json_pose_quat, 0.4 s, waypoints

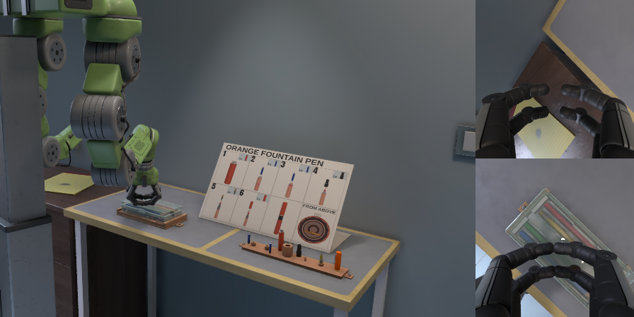R 349 61 55, 18 26 -95, 83 -56 0, 0, tips 18 -7 130, 18 6 130, -18 6 128, -18 -7 128. L 439 408 102, 49 29 -82, -48 -70 -53, 14, tips 18 15 131, 18 -15 130, -18 -16 130, -18 15 130. Base. Camera -568 -1238 598, 71 67 -23, 69 -72 4
{"right": {"position": [0.349, 0.061, 0.055], "rotation": [0.076, -0.871, -0.465, -0.142], "gripper": 0.000, "thumb": [0.018, -0.007, 0.130], "index": [0.018, 0.006, 0.130], "middle": [-0.018, 0.006, 0.128], "ring": [-0.018, -0.007, 0.128]}, "left": {"position": [0.439, 0.408, 0.102], "rotation": [0.227, -0.901, 0.314, -0.195], "gripper": 0.014, "thumb": [0.018, 0.015, 0.131], "index": [0.018, -0.015, 0.130], "middle": [-0.018, -0.016, 0.130], "ring": [-0.018, 0.015, 0.130]}, "base": [0.000, 0.000, 0.000]}

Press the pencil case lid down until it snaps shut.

{"right": {"position": [0.348, 0.059, 0.041], "rotation": [0.074, -0.871, -0.465, -0.140], "thumb": [0.018, -0.006, 0.129], "index": [0.018, 0.003, 0.128], "middle": [-0.018, 0.004, 0.129], "ring": [-0.018, -0.003, 0.129]}, "left": {"position": [0.439, 0.408, 0.101], "rotation": [0.225, -0.901, 0.318, -0.190], "index": [0.018, -0.014, 0.130], "middle": [-0.018, -0.015, 0.130]}}
